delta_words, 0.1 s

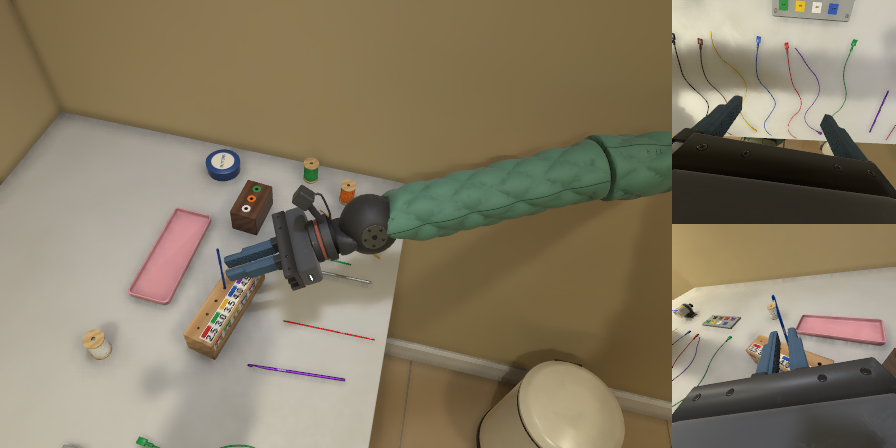R -103 646 398, -93 28 -22, -23 1 97, 13. L -150 570 7, 0 100 0, 37 0 93, 110. Camera 753, 6 80 60, 100 -7 0

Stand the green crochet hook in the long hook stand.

R right 9 up 3 away 2 tipright 2 L right 0
